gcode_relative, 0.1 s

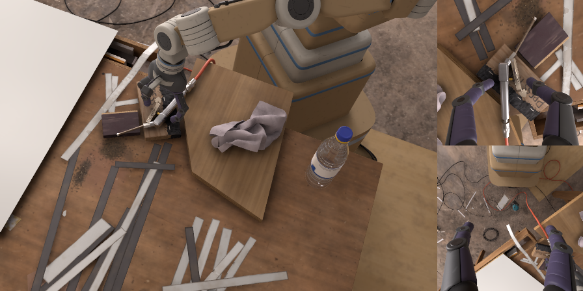R 346 -33 204, 0 0 -100, 0 100 0, 126, tips 0 -74 146, 0 74 147. L 598 206 40, 16 10 -98, 53 -85 0, 58, tips 0 37 146, 0 -37 147. Camera 892 851 1203, -29 -38 -88, -90 42 11

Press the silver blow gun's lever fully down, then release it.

T2 G91 G1 X-2.5 Y-1.4 Z15.5 A0.0 B0.0 C0.0 S57.4
